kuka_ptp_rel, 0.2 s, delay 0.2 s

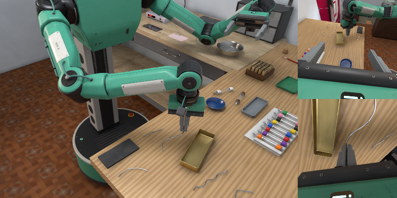R joints 69 14 -58 67 -119 104 -91, 718 -89 927, -1 1 -100, -72 -70 0, 2. L joints 45 40 -9 93 106 -85 130, 639 270 1144, 22 -92 -33, -97 -20 -11, 110. Torso joints 625. Camera 1115 -548 1500, -63 49 -60, 61 79 0

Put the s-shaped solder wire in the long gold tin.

R: PTP_REL {A1 1.74, A2 -4.62, A3 -1.33, A4 -9.60, A5 0.22, A6 -3.54, A7 -8.75}
R: GRIP(0.1)
L: PTP_REL {A1 0.04, A2 -0.01, A3 -0.05, A4 0.14, A5 -0.06, A6 0.05, A7 0.13}
